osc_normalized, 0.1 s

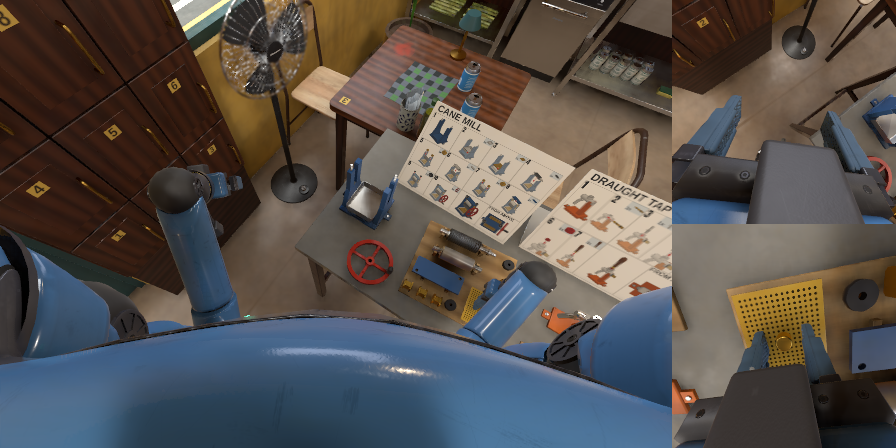R 259 -420 842, -16 8 -98, 42 91 0, 40. L 445 314 1125, 55 15 -82, 26 -97 0, 94. Base. Camera 91 4 1708, 43 3 -90, 7 -100 0

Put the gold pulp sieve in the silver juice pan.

[0.001, 0.002, -0.001, 0.000, 0.000, 0.000, 0.99, 0.000, 0.000, 0.000, 0.000, 0.000, 0.000, -1.00, 0.000, 0.000, 0.000]
